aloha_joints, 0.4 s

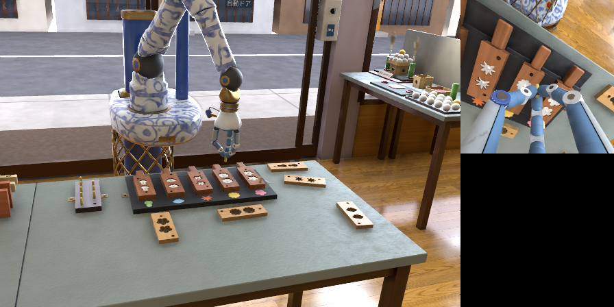R joints -27 29 8 122 -9 30 -49, 377 209 97, -1 -1 -100, 0 100 -1, 2, tips 0 -9 146, 8 5 146, -8 4 146. Torso joints 576. Base. Camera 1715 -233 664, -88 30 -37, 30 95 5
[-0.468, 0.508, 0.140, 2.134, -0.152, 0.521, -0.847, 0.02, 0.000, -0.009, 0.146, 0.008, 0.005, 0.146, -0.008, 0.004, 0.146, 0.576, 0.000, 0.000, 0.000]

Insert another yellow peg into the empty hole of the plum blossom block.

[-0.599, 0.626, 0.142, 1.964, -0.158, 0.568, -0.722, 0.00, 0.000, 0.004, 0.138, -0.009, -0.005, 0.134, 0.008, -0.004, 0.134, 0.576, 0.000, 0.000, 0.000]
